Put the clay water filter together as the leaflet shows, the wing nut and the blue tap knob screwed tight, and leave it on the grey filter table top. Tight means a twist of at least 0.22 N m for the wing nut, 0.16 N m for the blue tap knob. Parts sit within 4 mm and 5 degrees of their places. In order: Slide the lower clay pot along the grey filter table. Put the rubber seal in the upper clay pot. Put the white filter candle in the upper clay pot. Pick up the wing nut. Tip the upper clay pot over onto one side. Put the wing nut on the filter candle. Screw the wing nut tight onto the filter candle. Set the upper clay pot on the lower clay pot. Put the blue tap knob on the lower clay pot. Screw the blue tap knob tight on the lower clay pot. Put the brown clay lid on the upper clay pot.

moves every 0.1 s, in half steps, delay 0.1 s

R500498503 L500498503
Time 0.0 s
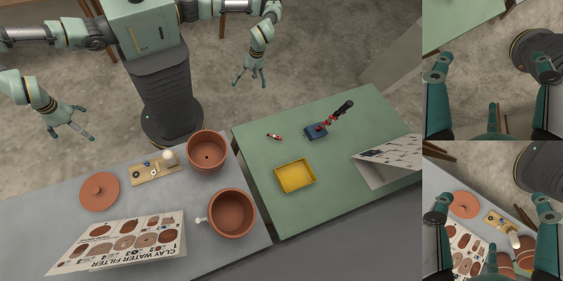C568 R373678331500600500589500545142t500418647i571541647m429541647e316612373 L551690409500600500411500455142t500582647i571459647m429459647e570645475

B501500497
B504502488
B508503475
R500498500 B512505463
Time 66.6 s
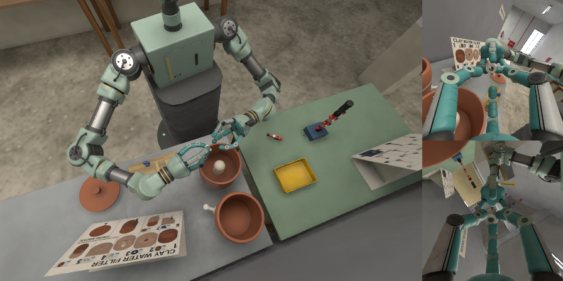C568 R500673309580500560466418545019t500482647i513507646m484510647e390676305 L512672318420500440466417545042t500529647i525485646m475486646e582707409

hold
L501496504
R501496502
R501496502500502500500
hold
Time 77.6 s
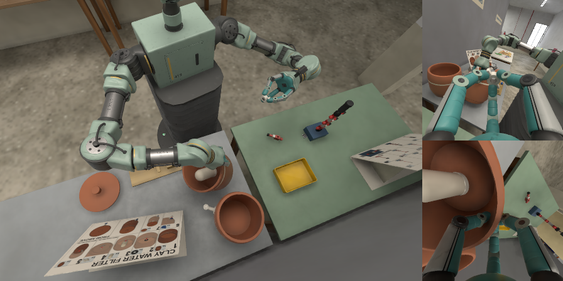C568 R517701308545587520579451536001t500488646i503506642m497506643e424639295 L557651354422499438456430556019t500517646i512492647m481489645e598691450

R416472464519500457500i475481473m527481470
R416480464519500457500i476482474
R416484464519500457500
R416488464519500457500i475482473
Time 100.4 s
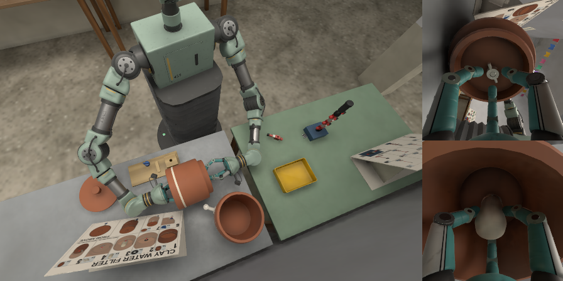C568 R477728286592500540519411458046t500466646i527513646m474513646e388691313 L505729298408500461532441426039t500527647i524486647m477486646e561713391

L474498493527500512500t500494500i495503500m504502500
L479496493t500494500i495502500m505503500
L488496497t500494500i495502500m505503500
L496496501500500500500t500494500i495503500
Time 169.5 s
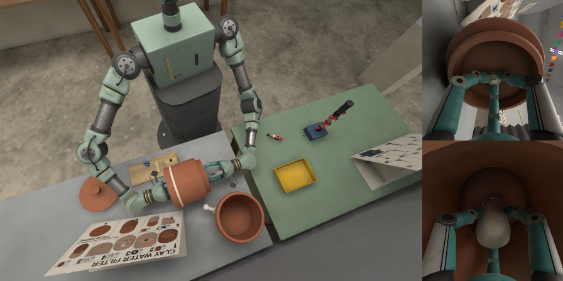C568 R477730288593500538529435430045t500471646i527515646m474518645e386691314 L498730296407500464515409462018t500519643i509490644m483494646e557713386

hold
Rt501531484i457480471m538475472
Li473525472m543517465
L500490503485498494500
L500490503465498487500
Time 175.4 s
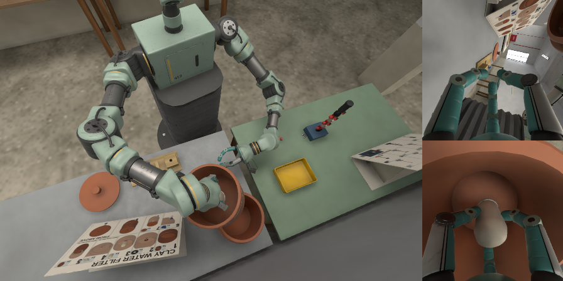C568 R510668268526596512586472542045t500468646i518515645m465508646e432620299 L520721312411528465503425434019t500518646i516491647m485491646e584701402

R544494491474466538500 L505496552505500491500
R529508495479472532500 L502496539
R512508499486484518500i467476472 L499496521502500496500
L496496511
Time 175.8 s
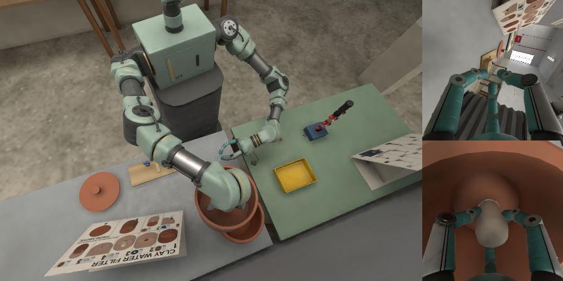C568 R517670265502600502579497561045t500470646i519516646m466510646e457617307 L521721320412533465500427431019t500518646i516491647m485491646e589699409

hold
R491484505497500500500
hold
R496484508497500500500
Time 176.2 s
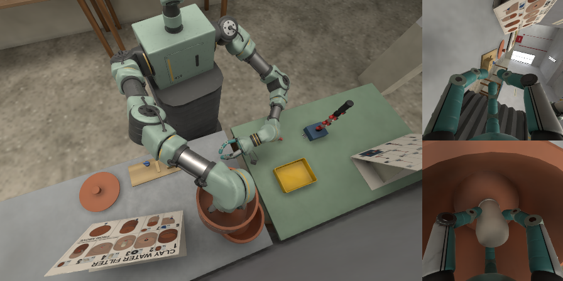C568 R517671265500600501578500562045t500470646i520516646m466511646e461618308 L521721320412534465499428431019t500518646i516491647m485491646e589698410

hold
hold
R495484507497500500500
hold
hold
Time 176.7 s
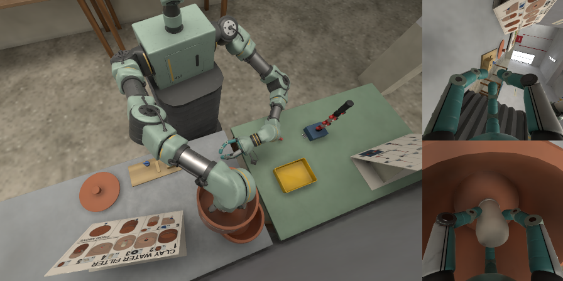C568 R518671265500600500578500562045t500470646i520516646m466511646e461618309 L521721320412534466499428431019t500518646i516491647m485491646e589698410

R491482507 L495496504
R489484509
R489484509
L495496504
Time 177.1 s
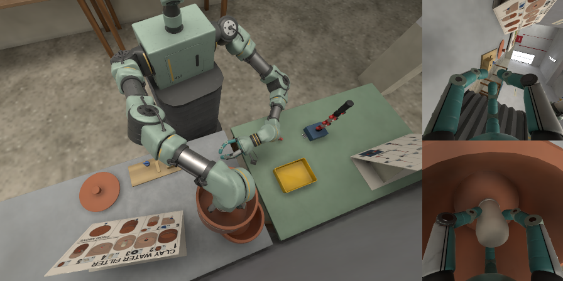C568 R517671265500600500578500562045t500470646i520516646m466511646e460618308 L521721320412534466499428431019t500518646i516491647m485491646e589698410

hold
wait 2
R493482508
R489484506 B500500502
R482484504497502500500 B501500505
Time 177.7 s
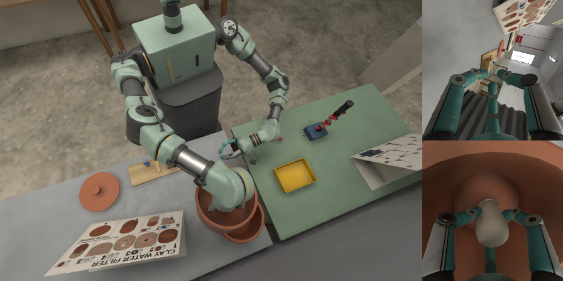C568 R517671265500600500578500562045t500470646i520516646m466511646e459617308 L521721320412534466499428431019t500518646i516491647m485491646e589698409

R474484503497504500500 B501501508
R466484499499506498500 B501501511
R458484498499506498500 B502501514
R450482498499508498500 B502501516
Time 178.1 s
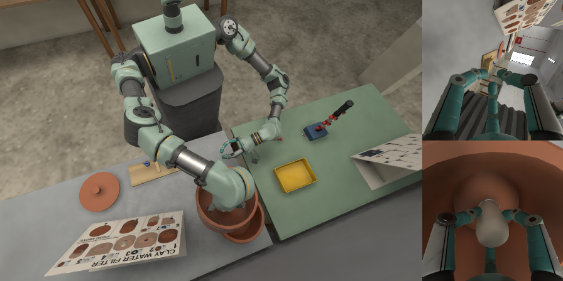C568 R517672265500600500578501562045t500470646i520516646m466511646e458617306 L523721321413534464501428431019t500518646i516491647m485491646e590698412

R442482494498508501500 B503501518
R437484494498510501500 B503501520
R433482492498512501500 B503501523
R430484492499512498500 B503502524
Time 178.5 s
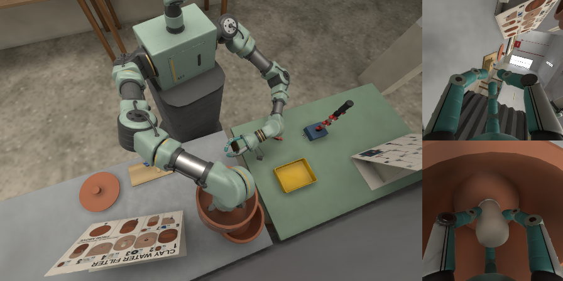C568 R517671265499600500578501562045t500470646i520516646m466511646e456615302 L529721323415534459504428431019t500518646i516491647m485491646e591698417

R427482491499512498500 B503502524
R425482492499512498500 B503502524
R427482491497512500500 B503501524
R427484491498512501500 B503501524
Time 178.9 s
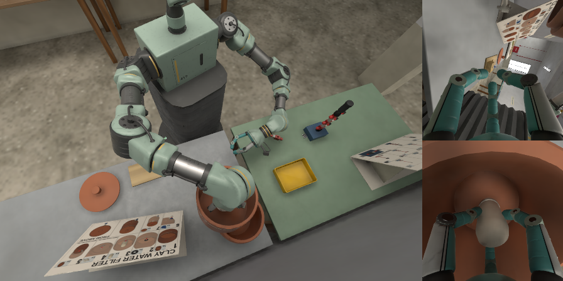C568 R517671265500600500578500562045t500470646i520516646m466511646e453614298 L537721327418534454509428432019t500518646i516491647m485491646e592698425

R431484490498510501500 B503501523
R435484492500510500500 B503502522
R442482494499510498500 B503501520
R448482495499508498500 B502501517
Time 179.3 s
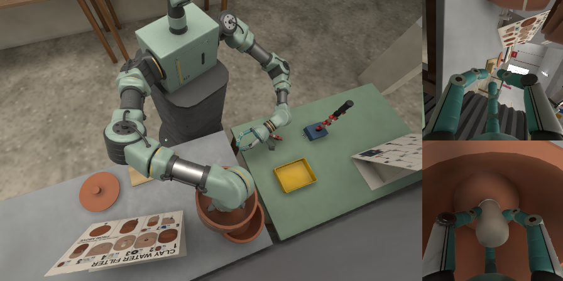C568 R517671265499600500578500562045t500470646i520516646m466511646e451613293 L543721331421534449513428432019t500518646i516491647m485491646e593698433

R453482496497508500500 B502501514
R459482496 B501501512
R470482501498504501500 B501500509
R481484502 B501500506
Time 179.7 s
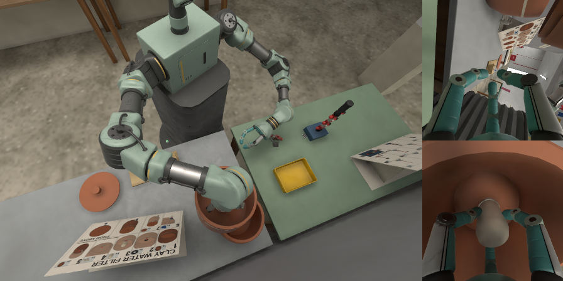C568 R516671265500600500579500562045t500470646i520516646m466511646e449613291 L548721334423534445516428433019t500518646i516491647m485491646e593698438

R488484504
R495484504499502498500 L500496503
hold
hold
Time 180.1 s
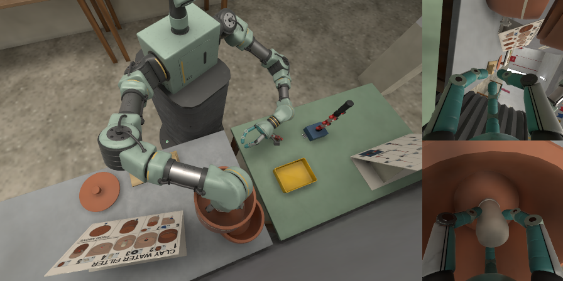C568 R515672265499600500578501562045t500470646i520516646m466511646e449613290 L549721335424534444517428433019t500518646i516491647m485491646e593698439

hold
hold
hold
R512474499
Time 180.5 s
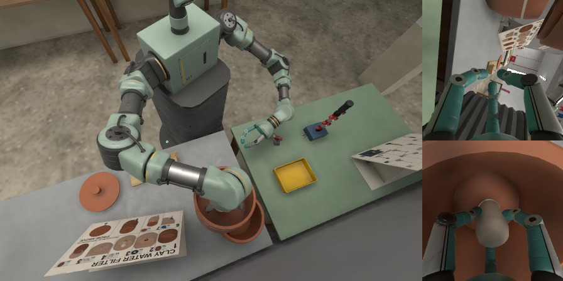C568 R515671265500600500579500561045t500470646i520516646m466511646e449613290 L549721335424534444517428433019t500518646i516491647m485491646e593698439

R525466490
R550464473497498500500
R572470462
R581482454
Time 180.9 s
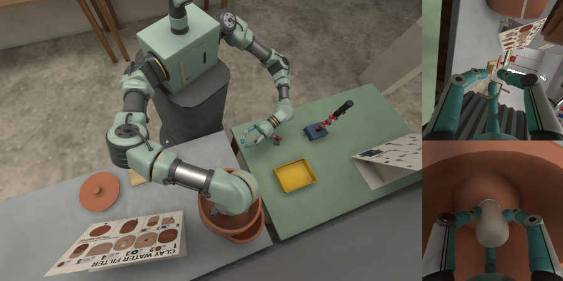C568 R520669262500600500579500562045t500470646i520516646m466511646e454612291 L549721335424534444517428433019t500518646i516491647m485491646e593698439

R579488455497498500500
R566496464496498498500
R549500475
R527500489
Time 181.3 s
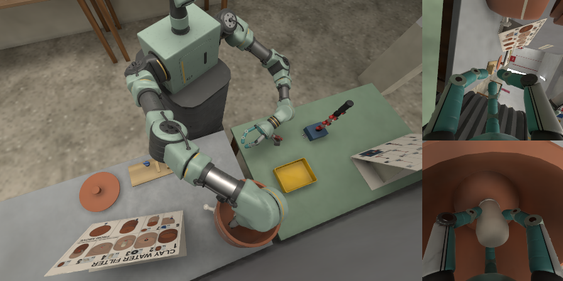C568 R534670253499600501578500563045t500470646i520516646m466511646e475617296 L549721334424534444517428433019t500518646i516491647m485491646e593698439

R509496498
hold
R493486508497500500500
hold
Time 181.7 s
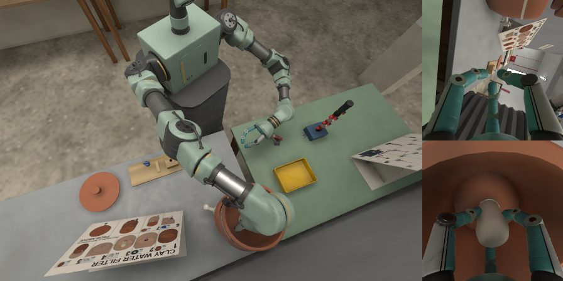C568 R537672251500600500578500563045t500470646i520516646m466511646e484622299 L549721335424534444517428433019t500518646i516491647m485491646e593698439

hold
hold
R489494511509500498500
R487496513512500499500e575560530
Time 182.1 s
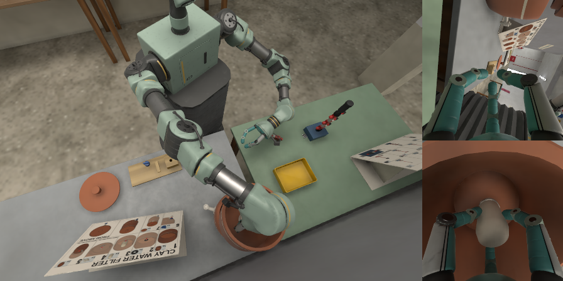C568 R537672251500600500577500563045t500470646i520516646m466511646e484622299 L549721335424534444517428433019t500518646i516491647m485491646e593698439

R488496514512500499500e567554531
R494490515e543534522
Re519518508 Le497496492
hold
